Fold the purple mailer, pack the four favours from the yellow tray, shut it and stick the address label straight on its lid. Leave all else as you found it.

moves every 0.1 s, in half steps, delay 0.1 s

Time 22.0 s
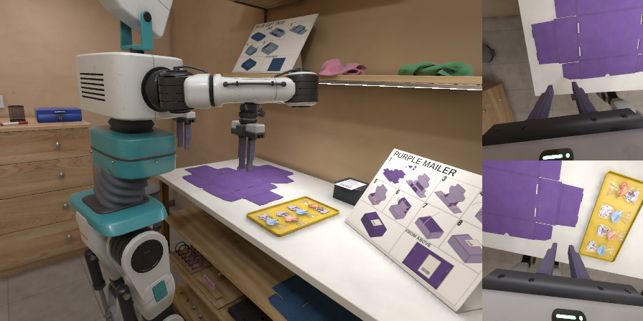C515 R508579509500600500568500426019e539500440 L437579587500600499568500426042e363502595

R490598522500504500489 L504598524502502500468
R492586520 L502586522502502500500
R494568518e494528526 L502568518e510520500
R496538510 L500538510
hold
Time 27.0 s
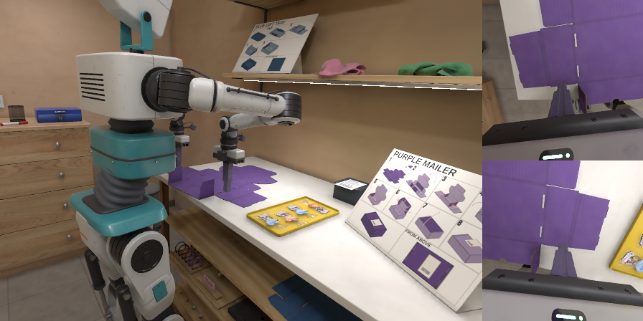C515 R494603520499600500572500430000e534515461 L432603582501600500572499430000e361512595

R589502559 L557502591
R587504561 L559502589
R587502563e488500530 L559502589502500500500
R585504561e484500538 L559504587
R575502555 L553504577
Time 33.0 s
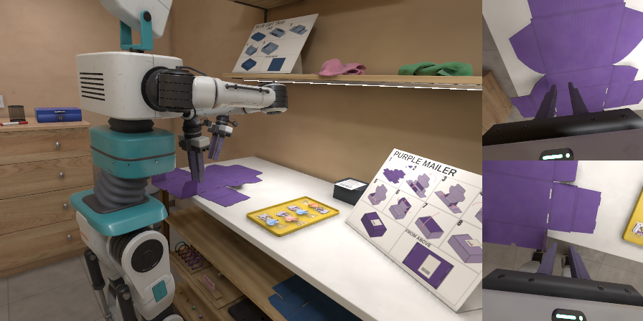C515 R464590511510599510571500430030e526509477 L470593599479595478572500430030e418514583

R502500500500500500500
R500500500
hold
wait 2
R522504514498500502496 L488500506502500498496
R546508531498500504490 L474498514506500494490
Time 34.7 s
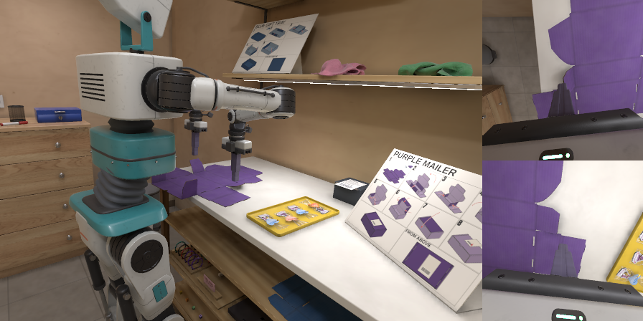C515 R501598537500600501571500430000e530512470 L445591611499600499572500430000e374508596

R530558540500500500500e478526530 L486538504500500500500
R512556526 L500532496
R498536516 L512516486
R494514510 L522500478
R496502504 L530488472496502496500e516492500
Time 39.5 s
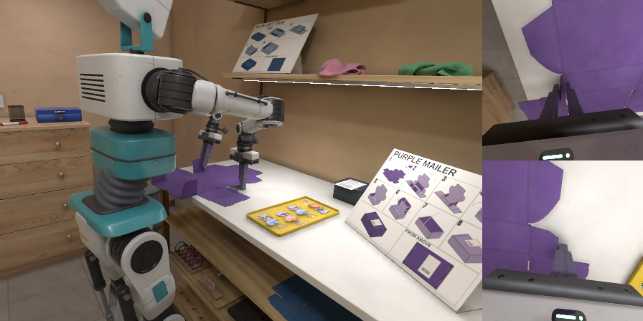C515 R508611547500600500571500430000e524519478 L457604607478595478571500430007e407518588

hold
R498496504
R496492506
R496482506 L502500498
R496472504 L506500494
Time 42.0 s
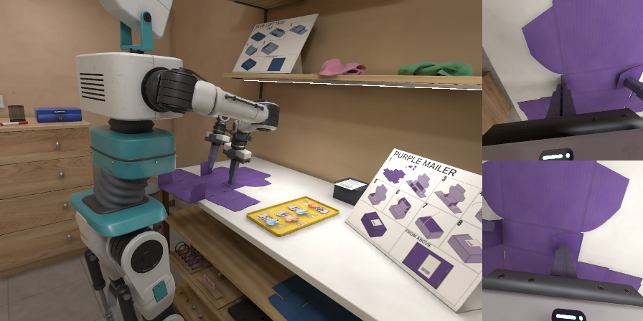C515 R496610559488599512570517431000e521523481 L467604597479595478571500430002e415519584

R551476441486500486500e524462480
R545468429484500484500
R509462426488500488500
R469460428
R447460429
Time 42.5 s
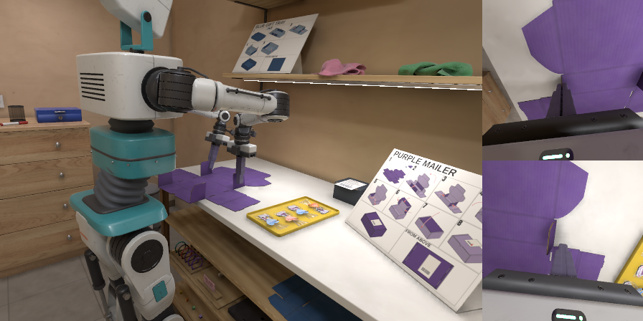C515 R503602542500600501572501430000e527514474 L467604597478595478571500430002e415519584

R441458433
R439460433e512474478
R435464435500500500510e510474482
R429472439502500498500e502480496
R423480445504500496522
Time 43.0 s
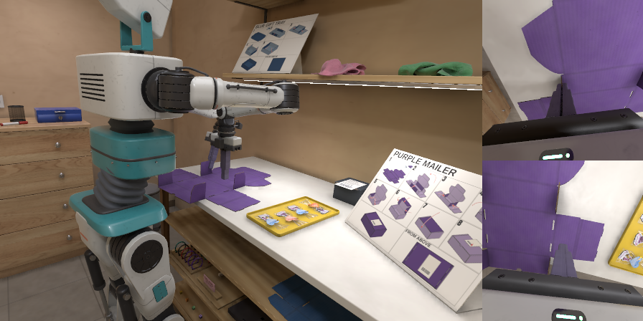C515 R487592523501600502571501430000e533508466 L467604597478595478571500430002e415519584

R417488455506500492500
R414496461508500492522
R428498469508500492500
R446500477506500494500
R468500486
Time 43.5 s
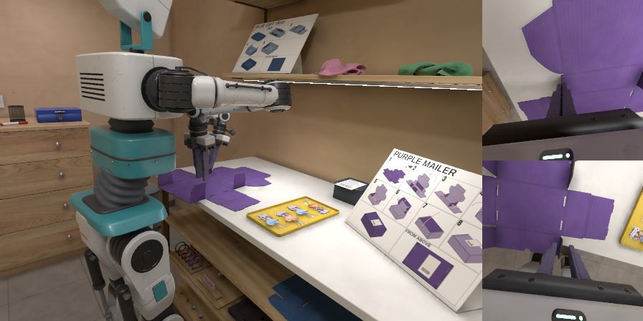C515 R467589513509599509571500430030e528507474 L467604597478595478571500430002e415519584

R484500494
R494500498500500500500
hold
hold
hold
R500530502
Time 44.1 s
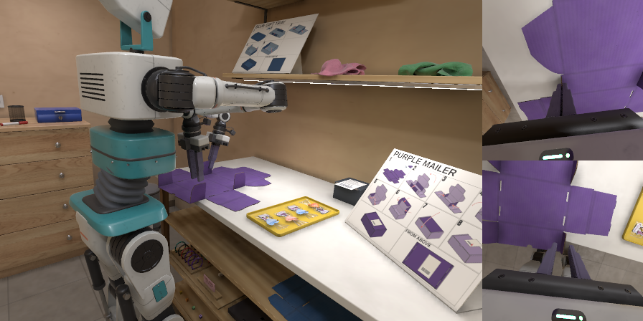C515 R463589511510599510571500430030e526508478 L467604597478595478571500430002e415519584

R502556504
R504558506e496530502
R504546504e496520502
R502526502
hold
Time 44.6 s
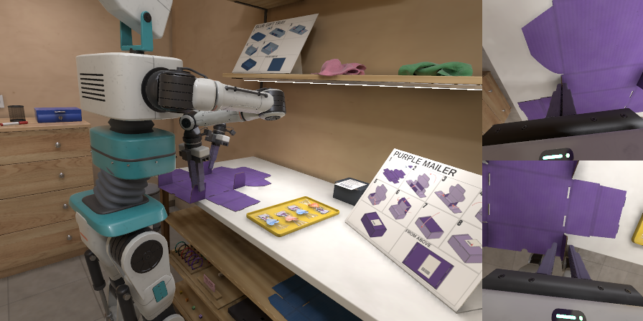C515 R464601512510599510571500430030e525514479 L467604597478595478571500430002e415519584

hold
R500500500500500500470
hold
hold
hold
hold
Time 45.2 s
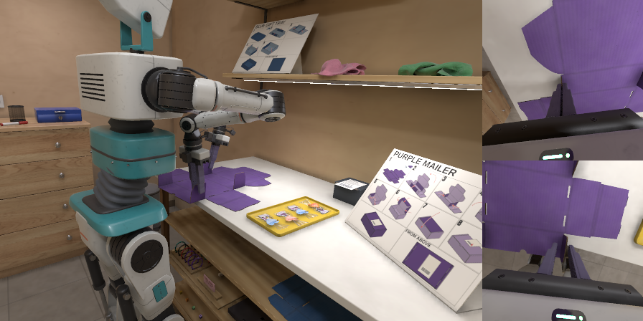C515 R464602512510599510571500430018e525515478 L467604597478595478571500430002e415519584

hold
R500498500498500502500
R504496504490500510500 L498496500506500496500
R508492508480500518500 L498494498510500490500
R510490510476500524500 L496492498512500488500
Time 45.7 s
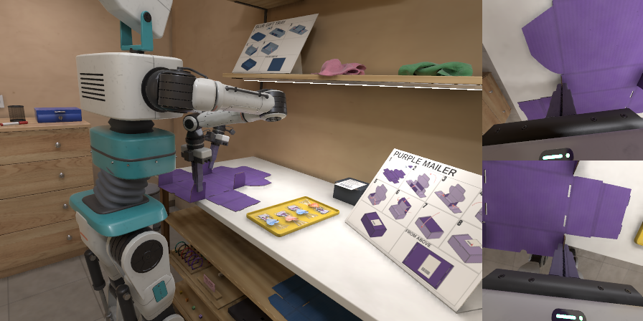C515 R465601513505600504571500430002e526514477 L467603597480596481571501430002e413518585

R510492510476502524500 L496492498510500488500
R510494510478502524500 L494492496510500488500e458476521
R510494510478500524500 L494492496512500488500e458478517
R512496510476500524500 L494492496512500488500e460486516
R512498512476502524500 L496494496510500488500e466488512
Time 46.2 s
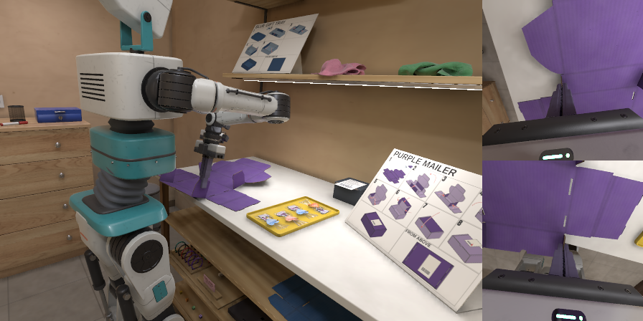C515 R468599516482597481572500430002e528516473 L465601596492599493572501430002e400513592

R510498512476502524500 L496494494510500488500
R512498512476502524500 L496492494512500486500
R512500512476500524500 L494494494512502488500
R512500512478500522500 L494494494512502488500
R512502512478502522500 L494494494512500488500
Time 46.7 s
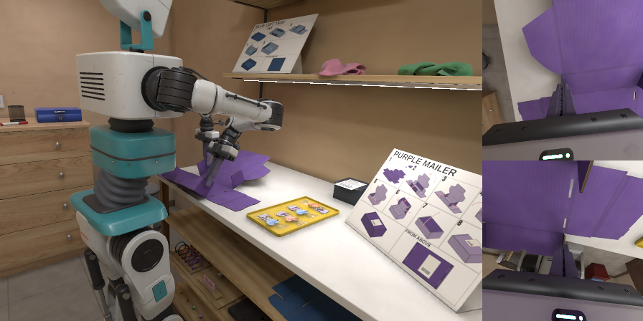C515 R471598519460583460572500430002e524522477 L464599594503600504572501430002e391510595

R512504512476502522500 L494494494512500488500
R512506512476500524500 L494496494510502488500
R510506512478500522522 L494496494510502488500
R506504508488502512500
L500500498502500498500
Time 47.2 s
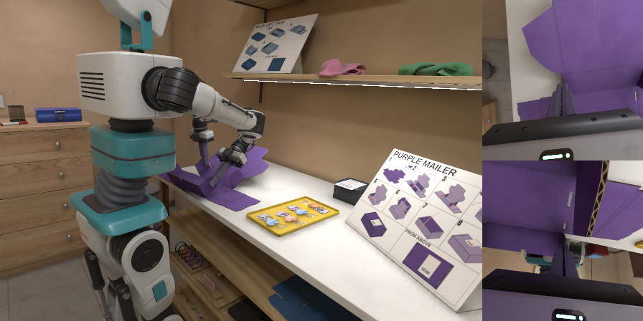C515 R474599522445561444571500430002e511531488 L462598593514598515572500430002e383509596

L502500498
hold
hold
R500498500500500498500 L500500500502500498500
R498482492508500492500 L496498498508500492500
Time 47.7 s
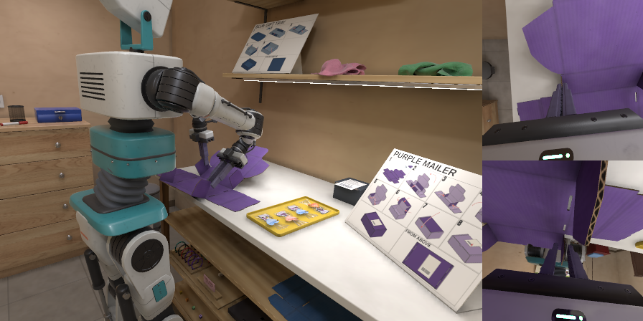C515 R474599522444562444571500430024e509531489 L463598593514598514572500430002e383509596

R494466486516500484500e565456457 L494496496512500488500
R486454478520500480500 L492496494516500484500e474498502
R474448472522500478500 L492496492516500484500
R468454466524500476500 L492496492516500484500
R464470462524500478476 L492496490516500484500
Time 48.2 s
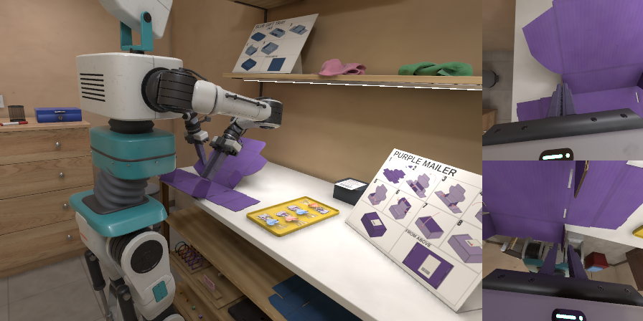C515 R470589517457579456571500430024e523521479 L461596591525593526572500430002e377509596

R462488462522500478500 L490496490518500482500
R462502464522502478500 L490498492518500482500
R470516470520502480500 L492500492516500484500
R482526480520500480500 L492500492514500486500
R490526490516500484500 L494500494510502490500
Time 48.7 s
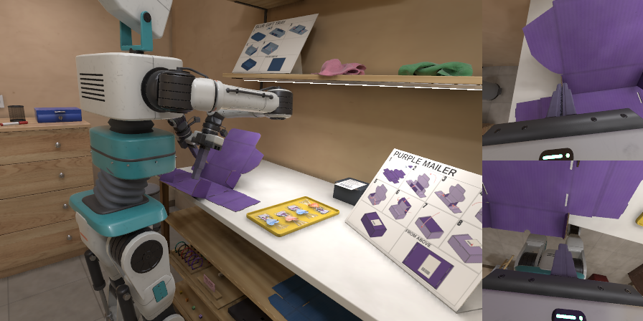C515 R461589507475593475571500429000e529513471 L458595588539583540572500430002e371513596

R494514496508500492500 L496502496506502494500
hold
R500502500 L500502500
hold
hold
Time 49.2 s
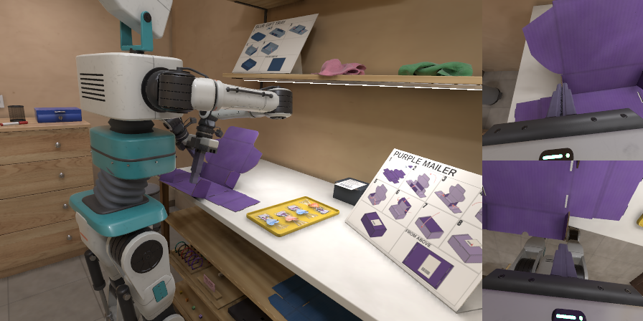C515 R460591506480596480571500430000e529512472 L458595588542580543571500430002e369515596

R502500500
R506504504
R512506508502498498500e500496500 L500502500502500498500
R522500518506498496500e500488500 L496502498508500492500
R530492530508500492500e502480500 L492502494514500486500
R536490538510502488500 L490502490518500484500
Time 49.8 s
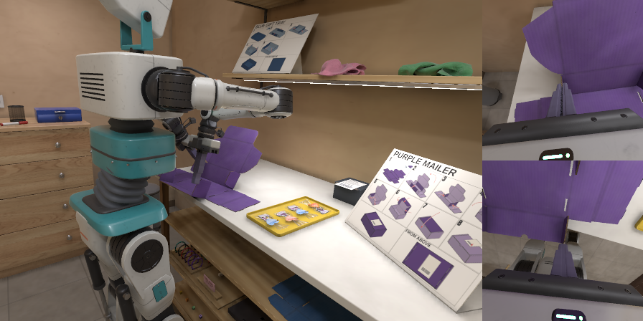C515 R462592508482597482572500430000e529511472 L457595587544578545572500430002e369516595

R540494540512500488500 L488504488520500484500
R542502540514500488500 L490504488518502484500
R542512540512500488500 L490506488516502484500e498528494
R542522538512500488500 L490506488516502486500
R540528534510500488500 L490508488518502484500
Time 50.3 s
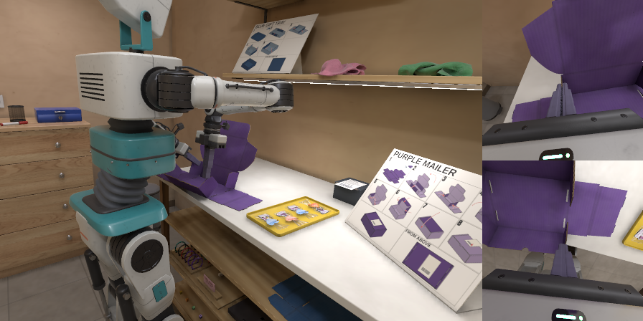C515 R472590519492599492571501430000e529507472 L454595585556560557572499431002e367524593

R536530530508500490500 L490508488518502484500
R530530524506500492500 L490510488518500484500
R516524512504500496500 L492510488518500484500
L492512490516502484500e492546478
L494512492512502490500e488534482
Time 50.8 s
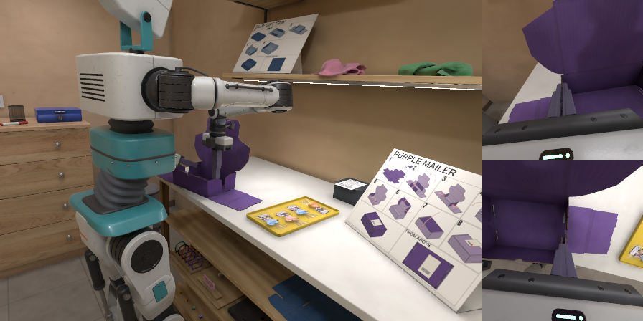C515 R480593527500600501571501429000e529508473 L452596582564537567572500431002e368536590

R498512492498498500500 L496514496506500496500
R500502496 L496514496504500496500
R504492500
R516492520e496488508
R526498538500500500530 L494514498
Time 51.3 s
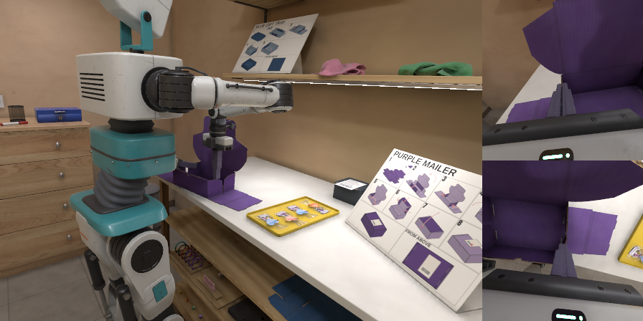C515 R481593527500600500571500430000e529507472 L451597581567531568571499430002e366540588

R518502528
R506502510
hold
hold
hold
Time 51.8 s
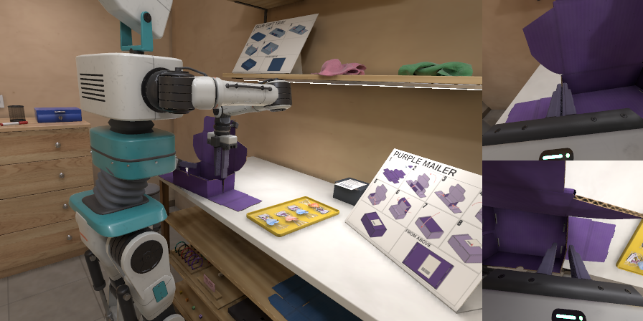C515 R484592532500600500571500430030e528506474 L451597581567531568571499430002e366540588

R500504500
R500528500
R500554500
R500558500
R500546502
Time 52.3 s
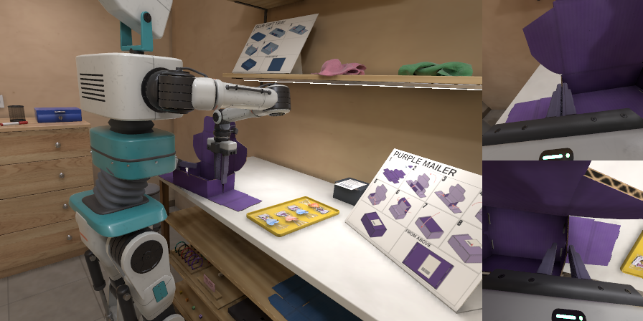C515 R484600532500600500571500430030e528510475 L451597581567531568571499430002e366540588

R500528500
R500512502
R500504502
hold
hold
R506500502500498500500
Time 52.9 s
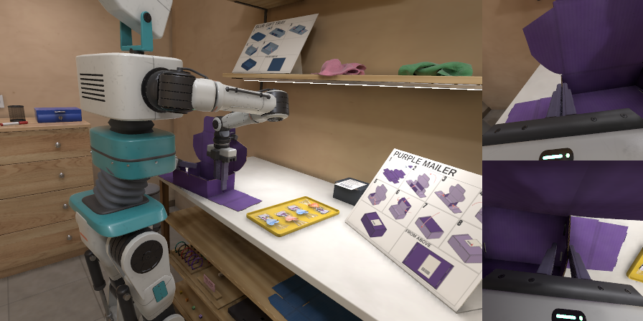C515 R484605532500600500571500430030e527514475 L451597581567531568571499430002e366540588

R512500504500496500470
R510500504
hold
R500500502
hold
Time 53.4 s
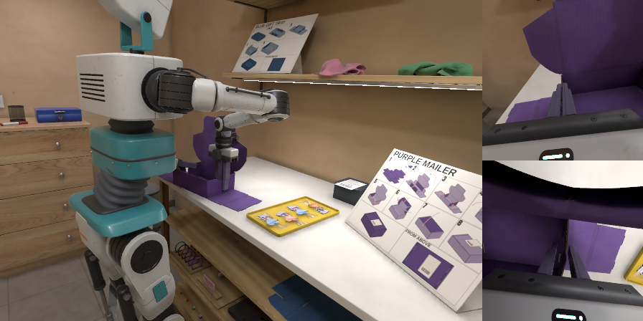C515 R486605533500600500573501431018e527514475 L451597581567531568571499430002e366540588

hold
hold
R500504500 L500510496
R500506500 L504506492502500500511
R500506500 L504506490
L504504494
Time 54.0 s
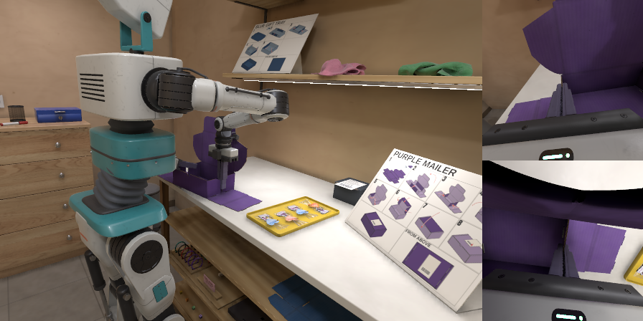C515 R486606533500600500573500431003e527514475 L451597580566532568572500430002e367540588

R500506502 L504504494
hold
hold
L500504502500500502500
L500496504492498508500
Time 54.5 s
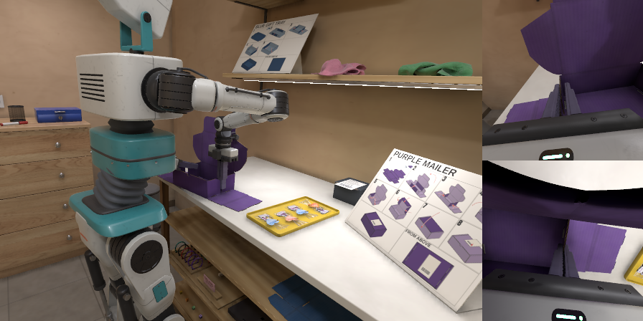C515 R486606533500600500573500431003e527514475 L452596579567531568571500430013e367541587

L502484508486498514500
L504472510480498520500e490450520
L502468510476498524500e490440522
L496472506474498526500e488440520
L492482502474500526496e488446516
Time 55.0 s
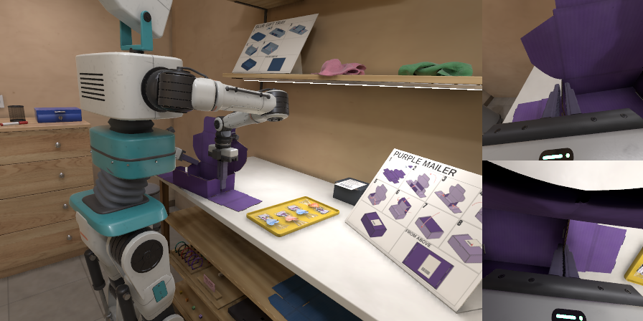C515 R486606533500600500573500431003e527514475 L452591581560550563572500431013e365531591

L488490500474500526500e486452512
L484496500474500526494e486456508
L482498498474500526500e488456508
L480500498472500524495e486458504
L472504506470500522500
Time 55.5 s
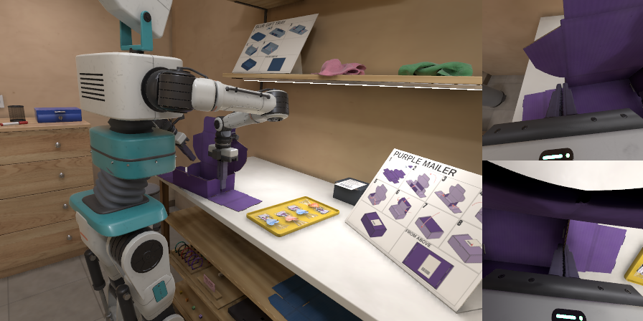C515 R486606533500600500573500431003e527514475 L449588581544576547572501431004e362518594

L462508514468502518500
L450514527466506510500
L440520537464506504500
L434524541464506502500
L435522543464506500500
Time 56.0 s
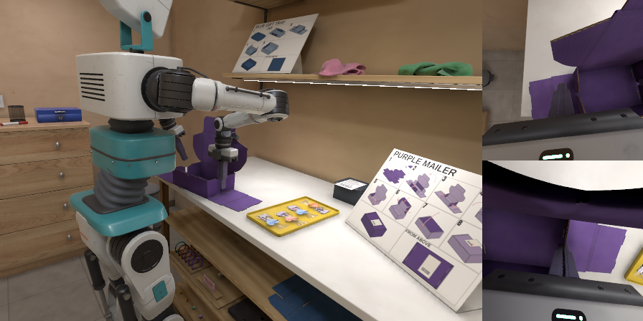C515 R486606533500600500573500431003e527514475 L437591586535592520570489430000e343510589

L435520543464506500500
L435520543464508500500
L436520541464508502500
L438520539464508502500
L448516531470506500500
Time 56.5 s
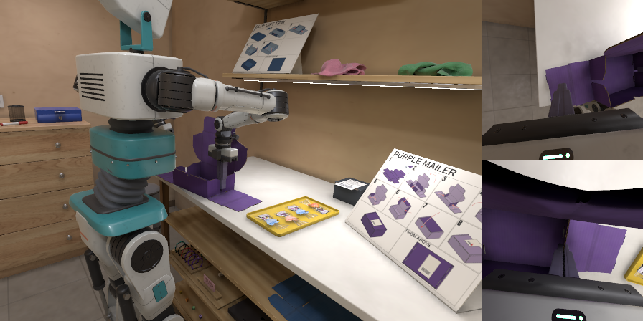C515 R486606533500600500573500431003e527514475 L419596599535593486567465434000e330508582

L460510526478504500500
L476506516486504500500
L490504508494502500500
L496502502498500502500
hold
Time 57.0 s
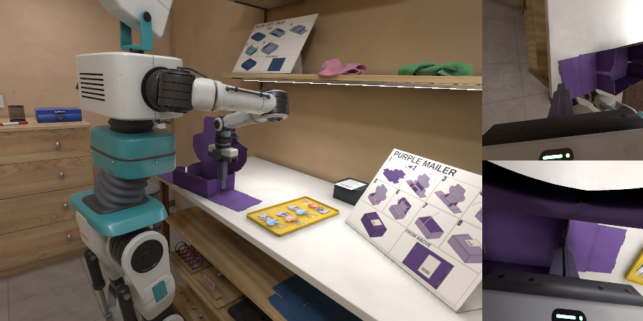C515 R486606533500600500572500431003e527514475 L410599604535588468564453439000e332509583

hold
R502506500504500504500 L500522494
R504506498508500508500 L498544488500498500500
R504506498510500510500 L500550490
R504506498510500510500 L506544492
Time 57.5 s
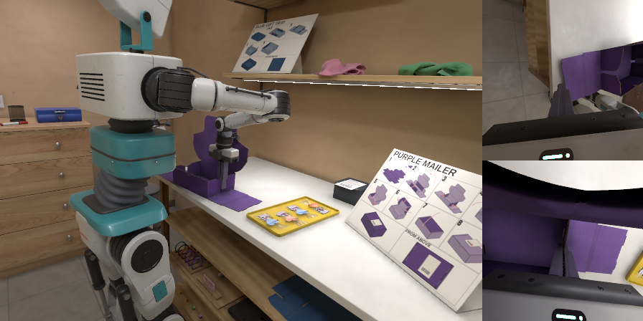C515 R486606533497600502573504431003e528514473 L409603603534588468564453440000e333510584

L520528482
R502506500504500502500 L532510468e512498508
L532486470
L524468480500500500525
R498506502498500496500 L514462488
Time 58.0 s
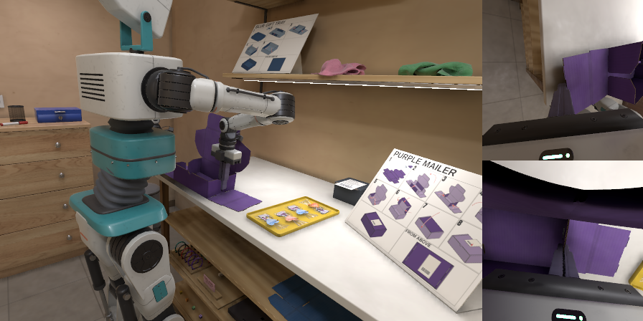C515 R486605533493599507572510432003e531515468 L415608598534588468565453440000e336511585

R496506504494498492500 L508462492500500500540
R494506504492498492500 L512454490500500500540
R494506504494500492500 L524444478498500500536
L542440463
R498506502500498500500 L557442449500500500500
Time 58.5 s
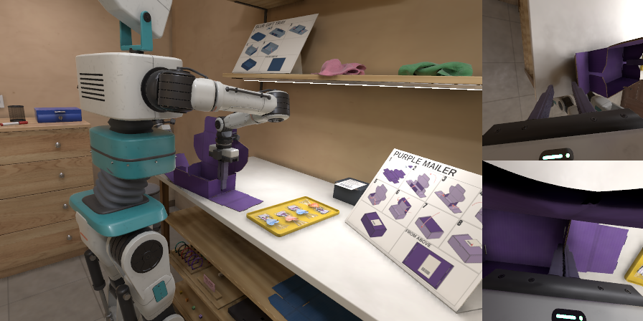C515 R486606533500600500572500430003e527514475 L418596594534588468565453440049e333509584

L563452441
L567468439
L571486437e546494527
L569500439
L553512451
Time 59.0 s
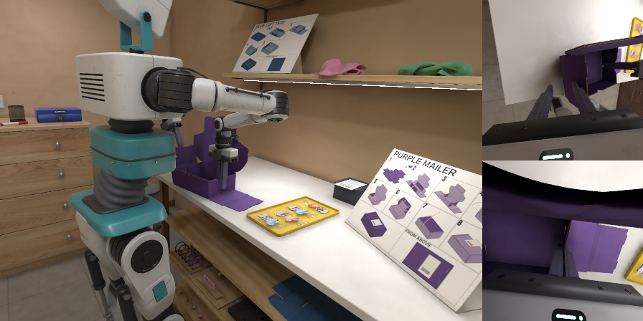C515 R486606533500600500572500431003e527514475 L435585579534589468565454440050e340507588

L536522466
L524524478504500504500
R498504500 L516526484510500510496
L512528490514502514500
L508530494514502516500
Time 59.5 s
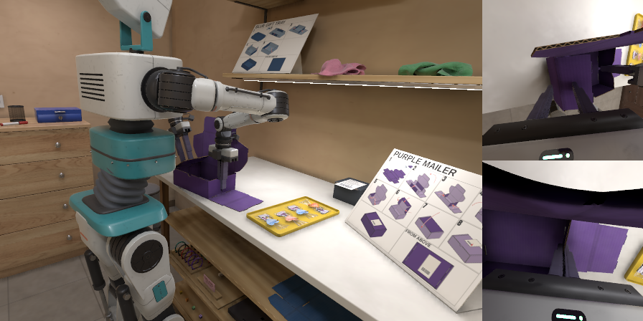C515 R486606533500600500572500431003e527514475 L445590570531591472567458438049e352508593

L504528498516500516500
L502524500516500518500
L502520500516500518500
L500520500518500518500
L500524500516500518500
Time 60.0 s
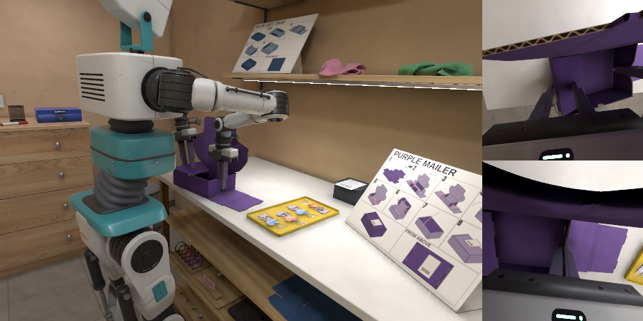C515 R486606533500600500572500431003e527514475 L446596568516598485571478433045e366508596

L498532500514500516500e556498503
Re498496504 L498534502514500516500
L498532504516500516494
L492532508518500518500
L486528512520500522487
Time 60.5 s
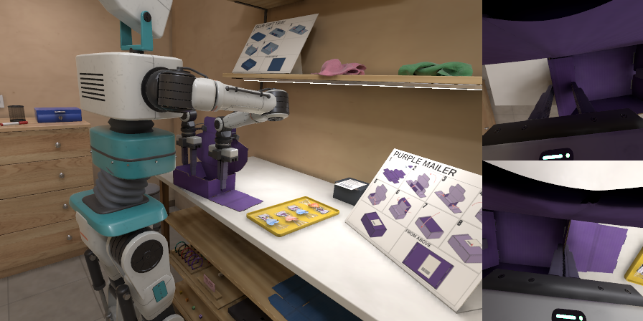C515 R486606533500600500572500431003e527514475 L446603568501600499573499432045e382508596

L484516514518500520500
L486506514514500516490
L482504516510500512490
L482506516510500510490
L484506512510500510490
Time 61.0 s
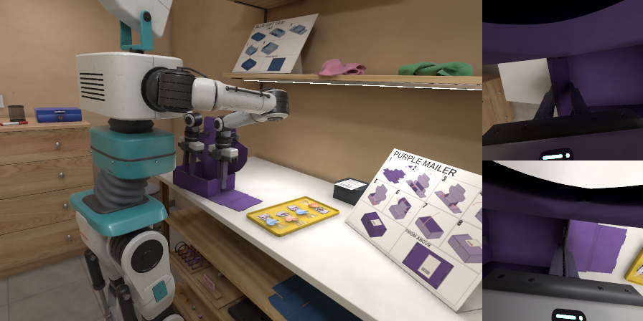C515 R486606533500600500572500431003e527514475 L444606571489599510572515433030e390509595

L488506510508500508490
L490508508506500508490
L494508504506500506490
L496508502504500506490
L498508500504500506490
